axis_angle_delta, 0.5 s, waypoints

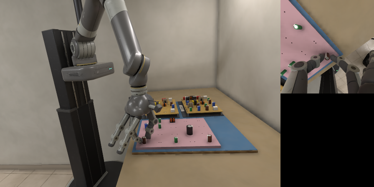R 530 -270 52, 0 0 -100, -46 -89 0, 18, tips 0 -22 176, 30 125 157, 0 19 178, -30 125 157. Base. Camera 780 -785 381, -42 87 -26, 91 40 -10

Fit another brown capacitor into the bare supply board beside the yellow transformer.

position: 0.1 0.0 -0.5; rotation: -0.56 -0.83 0.00 0.2; gripper: 0.0; thumb: 0.0 0.7 -0.1; index: 0.0 -0.7 0.6; middle: 0.0 -0.8 -0.2; ring: 0.0 -0.7 0.6
base: 0.0 0.0 0.0
